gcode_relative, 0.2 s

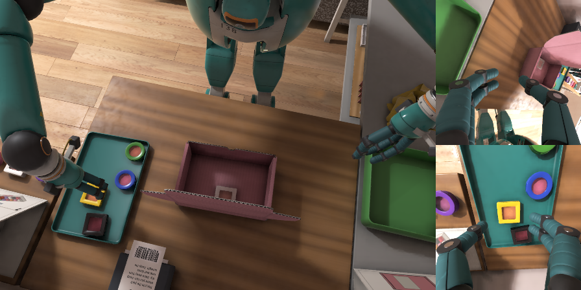R 596 -340 77, 0 2 -100, 8 100 2, 71, tips 0 -44 145, 12 43 147, -12 43 147. L 457 298 172, 31 -43 -85, 28 -81 52, 34, tips 0 26 146, 12 -25 146, -12 -24 147. Base. Camera 751 19 817, -39 -6 -92, -14 99 -1

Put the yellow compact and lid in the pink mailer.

T1 G91 G1 X1.1 Y0.7 Z-26.2 A0.0 B0.0 C0.0 S64.6
T1 M100 (thumb) 0.0 1.2 0.0
T1 M100 (index) 0.0 -0.9 0.0
T1 M100 (middle) 0.0 -1.2 0.0
T2 G91 G1 X0.0 Y0.0 Z0.0 A0.0 B0.0 C0.0 S34.1
